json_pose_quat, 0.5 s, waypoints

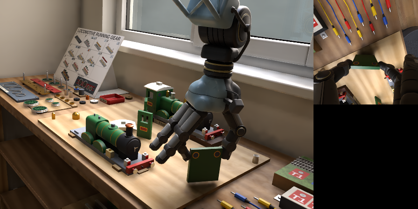R 675 -256 94, -2 1 -100, -97 26 2, 70, tips 0 -49 176, 30 112 167, 0 45 178, -30 112 167. Camera 260 -745 397, 47 83 -30, 88 -47 7
{"arm": {"position": [0.675, -0.256, 0.094], "rotation": [0.006, 0.609, -0.793, -0.008], "gripper": 0.070, "thumb": [0.000, -0.049, 0.176], "index": [0.030, 0.112, 0.167], "middle": [0.000, 0.045, 0.178], "ring": [-0.030, 0.112, 0.167]}}

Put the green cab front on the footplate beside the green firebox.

{"arm": {"position": [0.638, -0.181, 0.174], "rotation": [0.006, 0.350, -0.937, -0.005], "gripper": 0.057, "thumb": [0.000, -0.043, 0.175], "index": [0.030, 0.110, 0.168], "middle": [0.000, 0.038, 0.177], "ring": [-0.030, 0.111, 0.168]}}
